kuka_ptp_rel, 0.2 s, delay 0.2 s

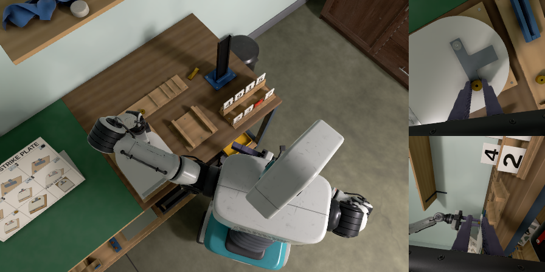R joints 21 32 -77 107 -7 11 -56, 301 144 102, 19 98 1, 1 1 -100, 22. L joints 0 126 -55 116 -63 31 119, 220 543 73, 0 0 -100, 80 61 0, 24. Torso joints 331. Base. Camera -155 145 1388, 34 10 -94, 27 -96 -1

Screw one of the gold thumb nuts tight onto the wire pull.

R: PTP_REL {A1 -0.02, A2 0.00, A3 0.00, A4 0.06, A5 -0.02, A6 -0.05, A7 -0.03}
L: PTP_REL {A1 2.15, A2 -0.79, A3 -0.86, A4 -0.03, A5 -1.70, A6 1.33, A7 -8.76}
L: GRIP(0.5)
